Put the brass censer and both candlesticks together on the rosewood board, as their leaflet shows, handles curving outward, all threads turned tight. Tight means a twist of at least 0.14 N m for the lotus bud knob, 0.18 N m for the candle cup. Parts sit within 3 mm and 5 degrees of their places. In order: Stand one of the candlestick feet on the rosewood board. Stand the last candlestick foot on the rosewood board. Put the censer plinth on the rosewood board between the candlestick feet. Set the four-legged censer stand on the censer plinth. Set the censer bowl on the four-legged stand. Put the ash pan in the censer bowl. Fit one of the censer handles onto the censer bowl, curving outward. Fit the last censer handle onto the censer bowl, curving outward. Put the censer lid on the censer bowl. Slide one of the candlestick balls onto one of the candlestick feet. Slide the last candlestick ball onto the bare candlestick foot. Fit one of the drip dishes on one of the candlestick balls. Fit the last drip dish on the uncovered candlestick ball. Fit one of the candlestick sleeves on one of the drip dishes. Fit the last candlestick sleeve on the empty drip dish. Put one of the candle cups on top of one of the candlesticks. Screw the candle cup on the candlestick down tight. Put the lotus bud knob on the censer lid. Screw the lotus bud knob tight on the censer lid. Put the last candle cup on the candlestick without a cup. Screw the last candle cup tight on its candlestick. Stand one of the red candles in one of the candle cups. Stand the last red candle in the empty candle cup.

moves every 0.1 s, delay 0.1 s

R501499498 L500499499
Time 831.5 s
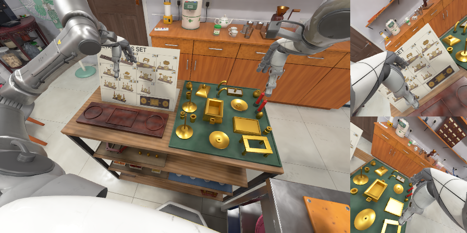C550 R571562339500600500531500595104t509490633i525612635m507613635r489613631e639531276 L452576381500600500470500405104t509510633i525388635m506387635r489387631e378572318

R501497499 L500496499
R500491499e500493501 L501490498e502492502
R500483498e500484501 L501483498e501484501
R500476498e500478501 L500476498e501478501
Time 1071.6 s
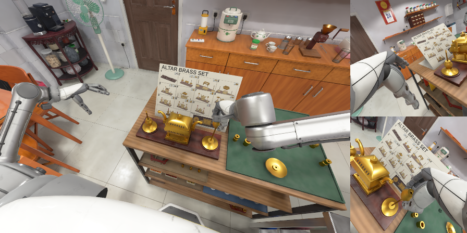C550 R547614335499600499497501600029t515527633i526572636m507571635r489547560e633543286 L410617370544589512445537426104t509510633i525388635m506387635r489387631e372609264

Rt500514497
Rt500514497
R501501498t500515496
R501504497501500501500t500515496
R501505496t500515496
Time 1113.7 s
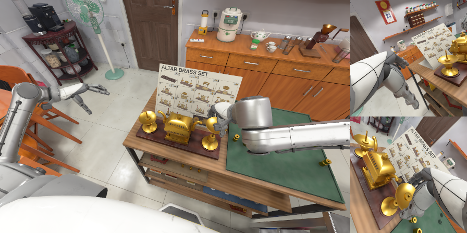C550 R545616334506600502479499598080t511503634i525598636m506600635r489596631e634554285 L410617370544589512445537426104t509510633i525388635m506387635r489387631e372609264

Rt497516500
Rt497516500
Rt497516500
Rt497516500
Rt497516500
Rt497516500
Rt497516500
Rt497516500
R501499498t496516500
R502499498t496516500
Rt496516500
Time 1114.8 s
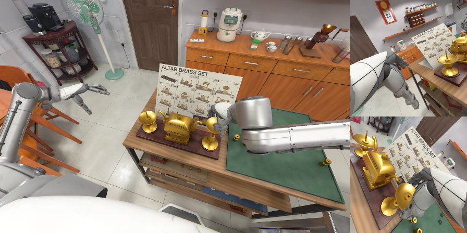C550 R545616334506600502479499598080t511503634i525598636m506600635r489596631e634555284 L410617370544589512445537426104t509510633i525388635m506387635r489387631e372609264

Rt496516500
Rt496516500
Rt496516500
R501501499500500499500t496516500
R501503498501500498500t496516500
R501505498t496516500m501494500r500497501
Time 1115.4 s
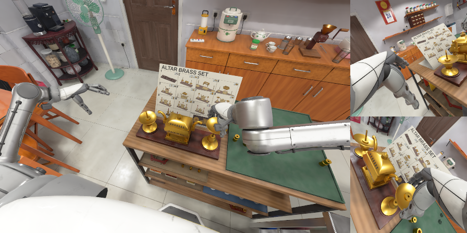C550 R546616334506600502479500598080t511503634i525598636m506600635r489596631e634555284 L410617370544589512445537426104t509510633i525388635m506387635r489387631e372609264

R500506498t496516500
R501505498t496516500
R501504499t496516500r500498500
R501508499t496516500m500493499
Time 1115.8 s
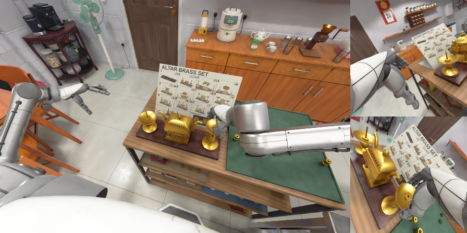C550 R546619334507600502479499598081t511503634i525598636m507600636r489596632e634557285 L410617370544589512445537426104t509510633i525388635m506387635r489387631e372609264

R500514498t496516500
R501518498t496516500
R501520499t496516500e497515499
R501520499t496516500e497514499
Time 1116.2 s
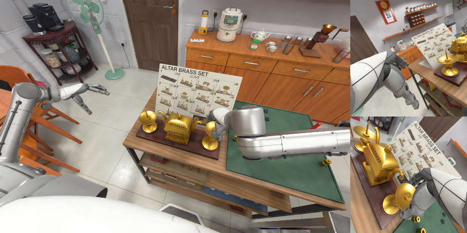C550 R546624334507600502479499598080t511503634i525598636m507600635r489596631e633562284 L410617370544589512445537426104t509510633i525388635m506387635r489387631e372609264

R501518499t496516500e496511500
R501514498t496516500e498509499
R501509498t496516500
R501505499t496516500
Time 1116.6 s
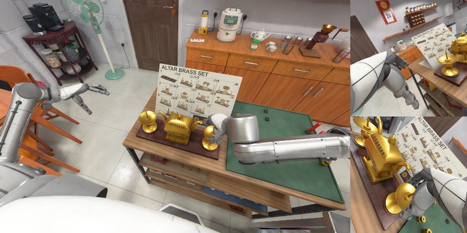C550 R546632334507600502479499598080t511503634i525598636m507600635r489596631e633567283 L410617370544589512445537426104t509510633i525388635m506387635r489387631e373609264

R501503499t496516500
Rt496516500
Rt496516500
Rt496516500
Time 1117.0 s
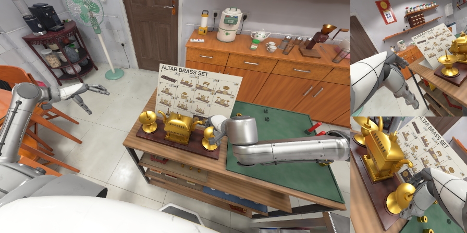C550 R546634334507600503479499598080t511503634i525598636m507600635r489597631e633568283 L410617370544589512445538426104t509510633i525388635m506387635r489387631e373609264

Rt496516500
Rt496516500
Rt496516500
Rt496516500
Rt498508500i500497500m500497500r500499500
R500500499t500499500i500499500m500499500r500499500
Ri500501500m500501500r500501500
hold
R501500498t500500501i500502500m500502500r500502500
Rr500502500
Rt499496500i500505500m500505500r500505500
Ri500506500r500508500
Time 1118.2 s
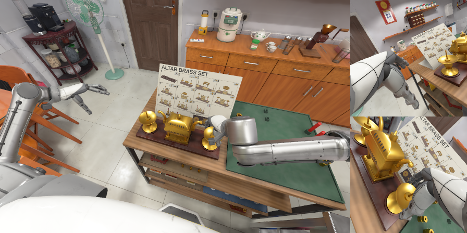C550 R546635334507600503479499598085t510500635i525600636m507602635r489599631e632568283 L410617370544589512445538426104t509510633i525388635m506387635r489387631e373609264

hold
Rr500504500
R501496499t500499499
R501490499
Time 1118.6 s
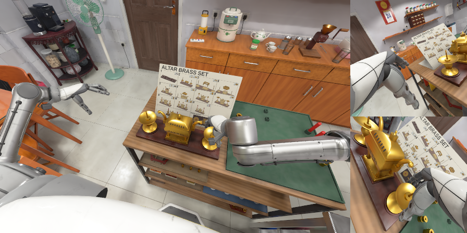C550 R546635334507600502479499598094t510497634i525606636m507606635r489607631e632568283 L410617370544589512445537426104t509510633i525388635m506387635r489387631e373609264

R500482499
R500475499
R501471499
R501471498e501476504
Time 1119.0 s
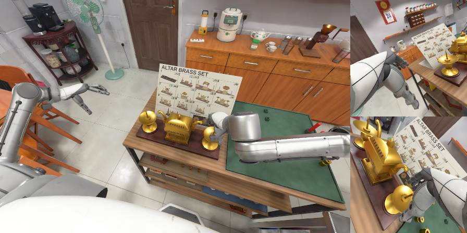C550 R546628334507600503479499598094t510496633i525606636m507607635r489607631e633564284 L410617370544589512445538426104t509510633i525388635m506387635r489387631e372609264

R501475499
R500481499
R500488499
R501493499
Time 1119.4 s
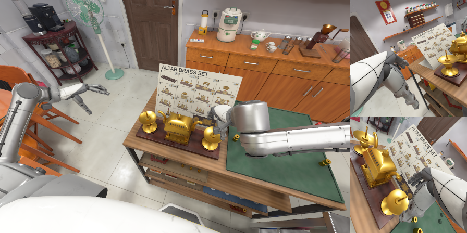C550 R546618334507600503479499598094t510496633i525606636m507607635r489607631e634556285 L410617370544589512445538426104t509510633i525388635m506387635r489387631e373609264

hold
hold
hold
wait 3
Ri499501500
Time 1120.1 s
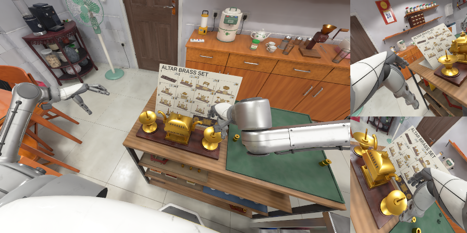C550 R546616334507600503479499598094t510496633i525606636m507607635r489607631e634555285 L410617370544589512445537426104t509510633i525388635m506387635r489387631e372609264

Rt500498500i500502500m500501500r499492500
Rt499496500i500504500m500503500r499462492
Rt499495500i501504499m500505500r499441467
Ri500503499m500505500r501449450
Rt500498500r501476451
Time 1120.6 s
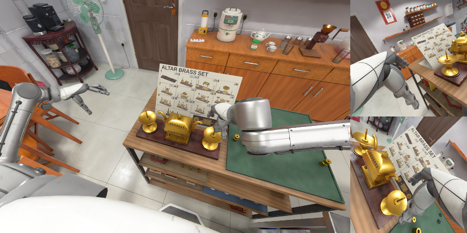C550 R546616334507600503479499598103t509491633i525610636m507610635r488555611e634555285 L410617370544589512445537426104t509510633i525388635m506387635r489387631e372609264

hold
hold
Rr500500497
R506501500500504500500t500503501i501502499m500496500
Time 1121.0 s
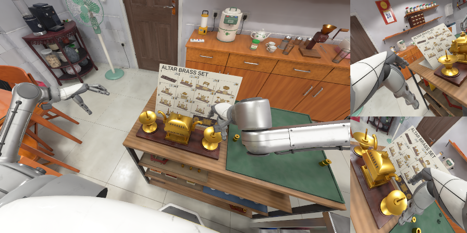C550 R546616334507600503479499598104t509490633i525608636m507612635r489543573e634555285 L410617370544589512445537426104t509510633i525388635m506387635r489387631e372609264

R516504502500509500500t501507501i501498499m500493500
R525508503500514501500t502510501i501495499m500490500
R531510504500517502500t502510500i500494499m500490500
R534511505500518502500t502509499i500493499m500489500e511507485
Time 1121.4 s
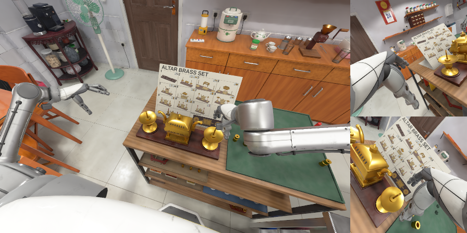C550 R553619336506600501494499600088t510499634i526603636m507604635r489543572e636557282 L410617370544589512445538426104t509510633i525388635m506387635r489387631e373609264

R535511506501519502500t502509500i500492500m500489500e510504486
R534511505501519502500t502510500i500490500m500489500e509506486
R534511505501519502500t502510500i500490500m500489500
R534514505500519501500t502510500i500489500m500489500
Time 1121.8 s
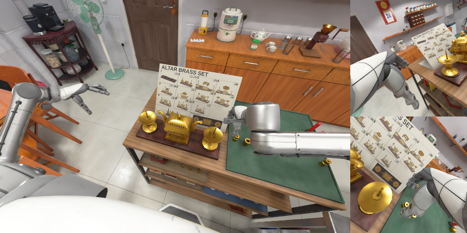C550 R568624338503600500521499598064t512510634i526592636m507590635r489543572e640559275 L410617370544589512445538426104t509510633i525388635m506387635r489387631e372609264

R533518505500518501500t502510500i500489500m500489500
R528523504501515501500t502510500i500489500m500495500
R520529503501510501500t500502500i500495500m500496500e500516494
R511530501501506500500t500502500i500497500m500498500
